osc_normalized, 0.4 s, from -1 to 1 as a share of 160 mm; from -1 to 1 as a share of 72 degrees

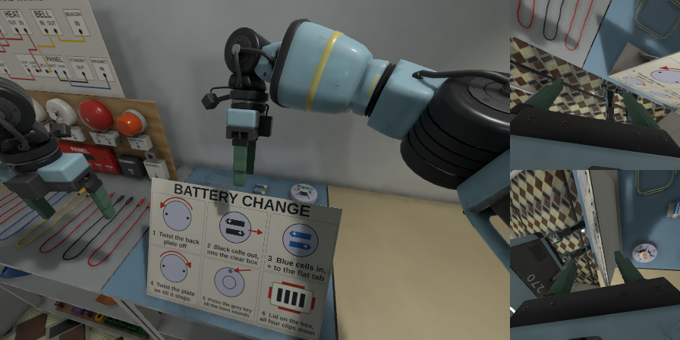R 488 22 314, -37 7 -93, 91 -18 -37, 69. L 436 347 260, -1 0 -100, 0 -100 0, 110. Base. Camera 169 1 567, 79 0 -61, 0 -100 0

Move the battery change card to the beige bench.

[0.000, 0.000, 0.000, 0.000, 0.000, 0.000, -0.26, 0.000, 0.000, 0.000, 0.000, 0.000, 0.000, -1.00, 0.141, 0.152, -0.020]
